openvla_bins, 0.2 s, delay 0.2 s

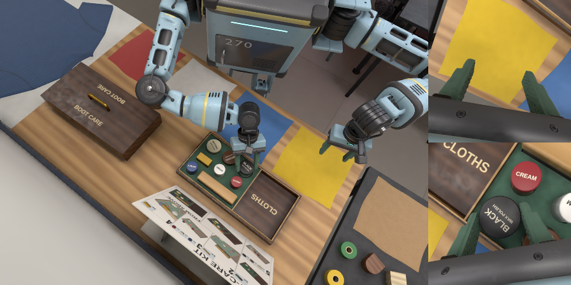R 117 85 960, 4 81 58, -99 12 -11, 55. L 392 38 876, -8 49 87, -94 -31 9, 67. Base. Camera 969, 6 -42 -91

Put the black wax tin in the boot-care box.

128 128 129 128 128 128 118 128 128 128 128 128 128 155 128 128 128
